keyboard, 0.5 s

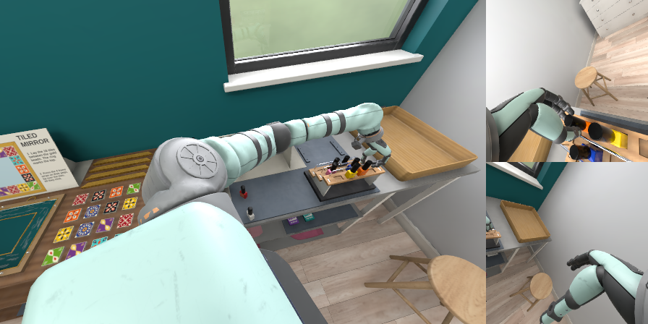R 505 116 -17, 0 100 0, 86 0 50, 81, tips 13 -10 103, 18 89 104, 3 90 105. L 439 486 384, 1 100 5, -92 -1 39, 21, tips 13 -22 105, 20 -55 105, 3 -56 105. Base. Head 60 48. Camera 673, -4 76 65, 100 6 0

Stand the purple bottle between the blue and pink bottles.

L> a17 r28 s3 z9 thumb 0 2 0 index -2 -2 1 middle 0 -2 0
